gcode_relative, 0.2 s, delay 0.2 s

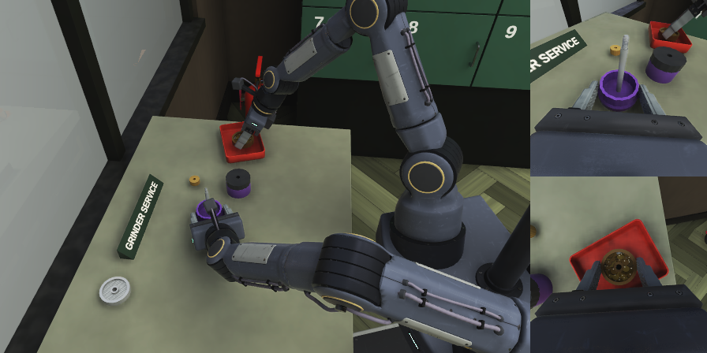R 395 -577 32, 43 -20 -88, -43 -90 0, 60. L 523 -332 15, 8 -91 -42, -100 -9 0, 68. Base. Camera 540 377 845, -15 -69 -71, -97 22 -1

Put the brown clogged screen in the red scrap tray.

T1 G91 G1 X0.4 Y-0.2 Z-1.3 A0.0 B0.0 C0.0 S72.3
T2 G91 G1 X0.0 Y0.0 Z0.0 A0.0 B0.0 C0.0 S58.6
